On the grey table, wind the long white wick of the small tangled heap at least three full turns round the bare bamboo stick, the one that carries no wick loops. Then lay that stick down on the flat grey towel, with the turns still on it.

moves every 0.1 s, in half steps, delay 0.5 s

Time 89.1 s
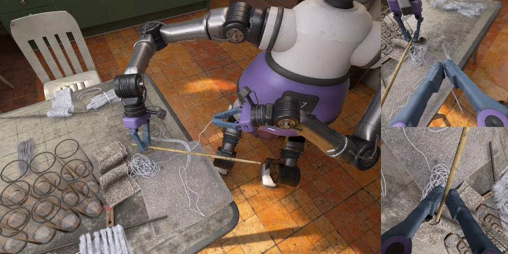C553 R464656345514590459462467414005e465613447 L520635359417548526530501595000e636647338

hold
hold
hold
hold
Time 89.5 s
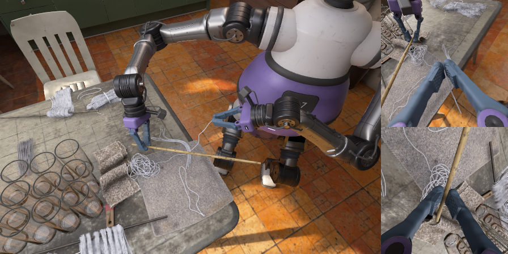C553 R464656345514590459462467414005e465613447 L520635359417548526530501595000e636647338

L491468496
L478434489
L467414477
L462408463e445434471
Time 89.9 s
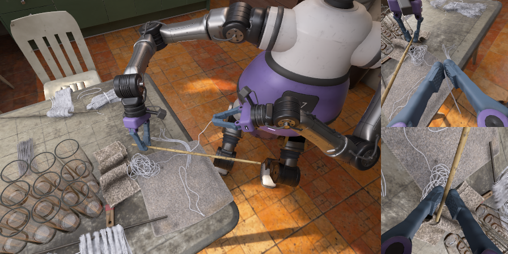C553 R464656345514590459462467414005e465613447 L520635359417548526530501595000e636647338

L462410451
L461418438
L460432422
L462448409
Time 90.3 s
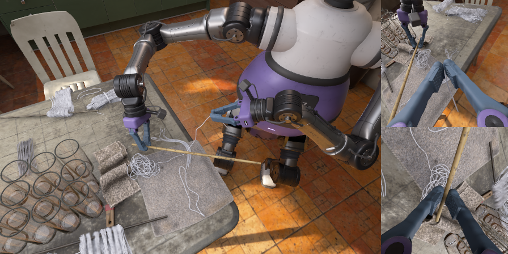C553 R464656345514590459462467414005e465613447 L517625357417548526530501595000e632643336

R500500500501500498500 L467472401e488436472
L475492394e499440470
L487510388e505454476
L496526392e508462479
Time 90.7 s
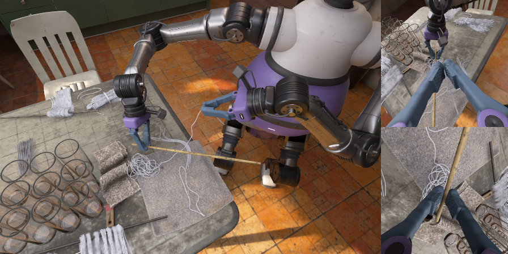C553 R464656345514590459462467414005e465613447 L507605343417549527531500595000e618625329

L506542394e509476484
L516552401e506490492
L524566414e506504495
L531576426
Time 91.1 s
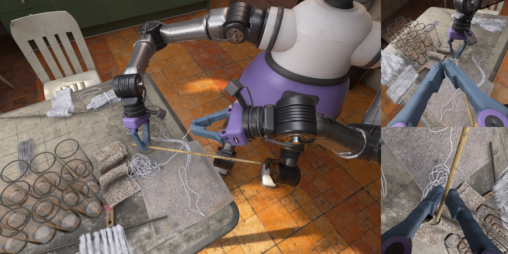C553 R464656345514590460462467413005e465613446 L502602320417549527531500595000e616611324

L538584439
L546588452
L555588468
L559588483
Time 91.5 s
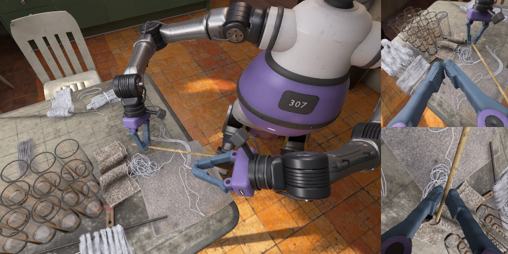C553 R464656345514590460462467413005e465613446 L504611301417548527531500595000e617608322

L563588501
L564586516
L566580532
L565570546
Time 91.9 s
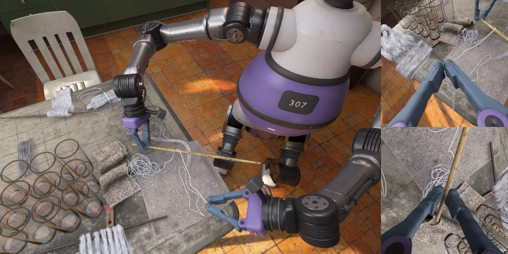C553 R464656345514590460462467413005e465613446 L515632288417548527531501595000e624617321

L565560561
L564548572
L561534583
L557520589
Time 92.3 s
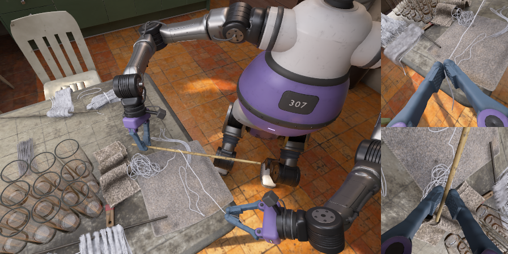C553 R464656345515590460462467413005e465613446 L528649289416548526530501595000e635630323

L554506593
L550494595
L546478594
L543464592e553510525
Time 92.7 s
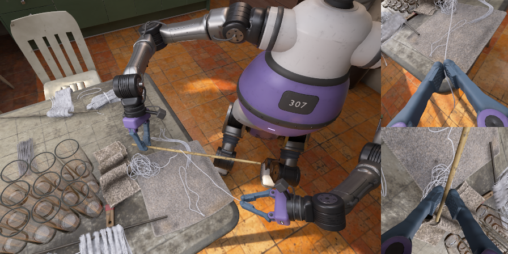C553 R464656345515590460462468413005e465613446 L544662306416548526530501595000e657649333

L537448585
L531436581
L519422573
L510412561
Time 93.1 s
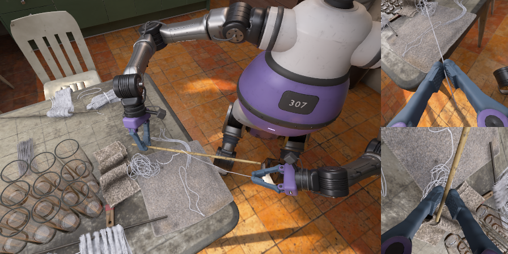C553 R464656345515590460462467413005e465613446 L555661327416548526530501595000e672656343

L500404549
L488398534
L476396517e401486474
L466398503e377488491
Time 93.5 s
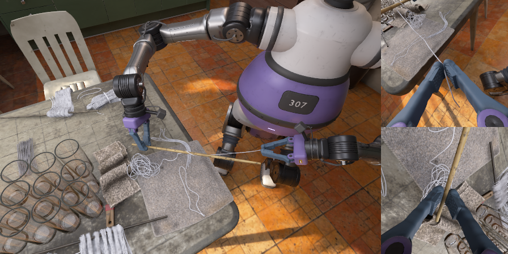C553 R464656345514590460462467413005e465613446 L562647345416548526530501595000e678657346

L459404485e382470480
L452410468e396452467
L446420452e415442464
L444430441
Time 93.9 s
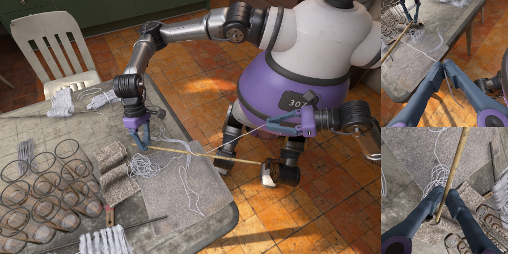C553 R464656345514590460462467413005e465613446 L560625353417549526530501595000e663654340

L443444428
L443460418
L446476410
L451494404
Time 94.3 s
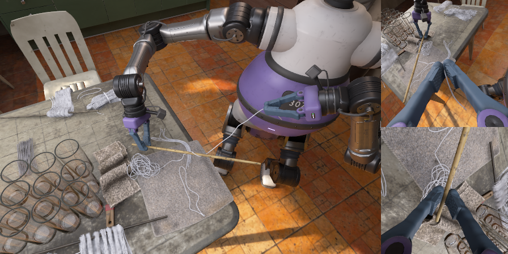C553 R464656345514590460462467413005e465613446 L551607348417549527531500595000e644648336

L457514401
L463532400
L470552408
L476568417
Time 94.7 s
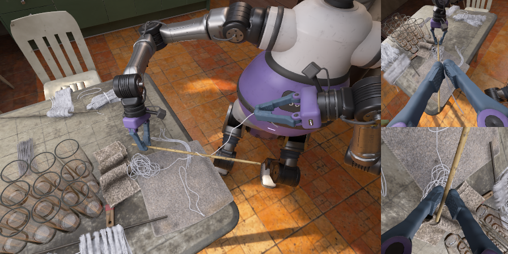C553 R464656345514590460462467413005e465613446 L537595329417549527531500595000e630632326

L485584428
L495596442
L507606459
L516608474
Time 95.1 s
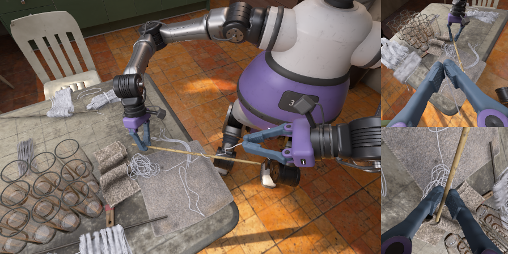C553 R464656345514590460462467413005e465613446 L530599311417549527531500595000e628626324

L525606493
L532600510
L534584524
L530564531
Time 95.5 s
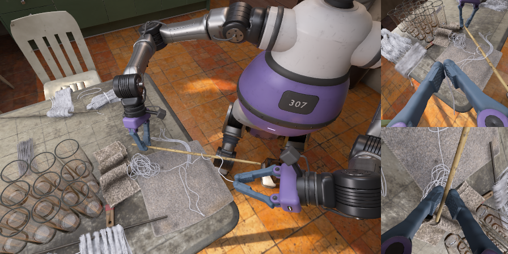C553 R464656345514590460462467413005e465613446 L527618297417548527531500595000e629628324

L517536522
hold
hold
hold
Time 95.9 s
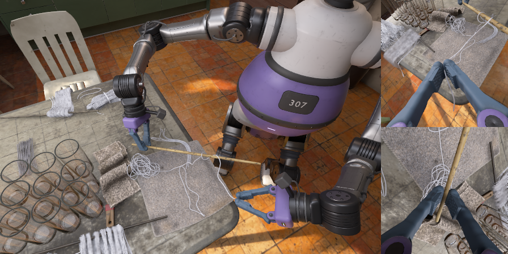C553 R464656345515590460462467413005e465613446 L533641296417548526530500595000e635639330

hold
hold
hold
hold
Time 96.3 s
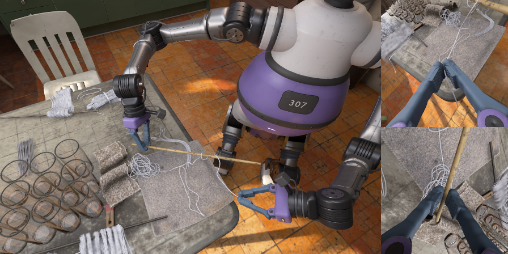C553 R464656345514590460462467413005e465613446 L536647300416548526530501595000e640646335

hold
hold
hold
hold
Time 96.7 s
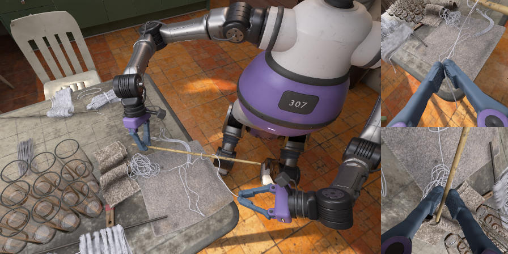C553 R464656345514590460462467413005e465613446 L536647300417548526530501595000e640646335

hold
hold
hold
hold
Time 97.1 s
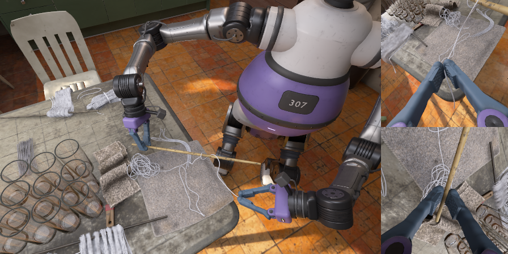C553 R464656345514590460462467413005e465613446 L536647300417548526530501595000e640646335

hold
hold
hold
hold
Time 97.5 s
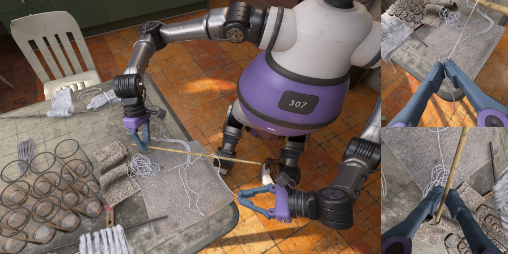C553 R464656345514590460462467413005e465613446 L536647300417548526530501595000e640646335

hold
hold
hold
hold
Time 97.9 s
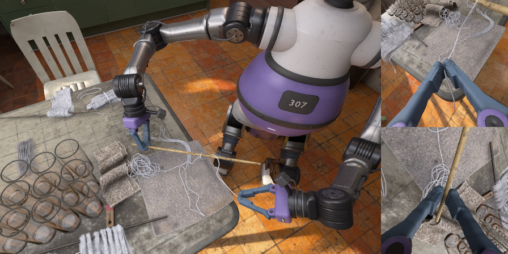C553 R464656345514590460462467413005e465613446 L536647300417548526530501595000e640646335

hold
hold
hold
hold
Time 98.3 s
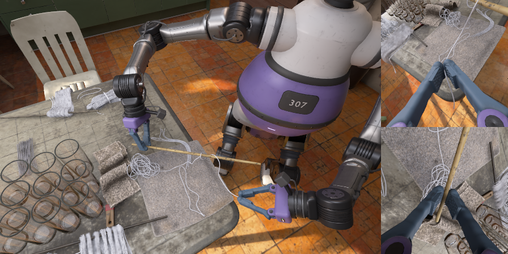C553 R464656345514590460462467413005e465613446 L536647300417548526530501595000e640646335

hold
hold
hold
hold
